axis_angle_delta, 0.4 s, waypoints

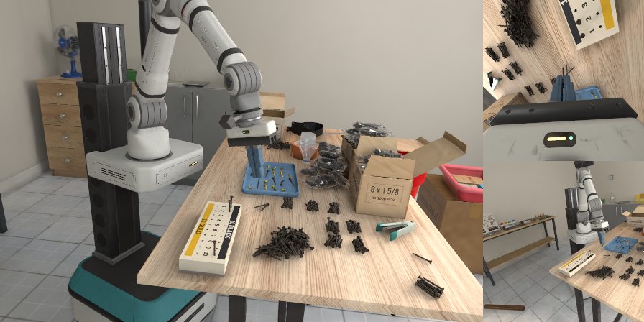R 593 -161 104, 22 5 -98, -97 -6 -22, 2. Base. Camera 969 -876 412, -48 81 -33, 85 52 4

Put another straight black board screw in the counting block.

position: -1.1 -9.5 1.0; rotation: 0.88 0.08 -0.48 25.8; gripper: 0.0
base: 0.0 0.0 0.0
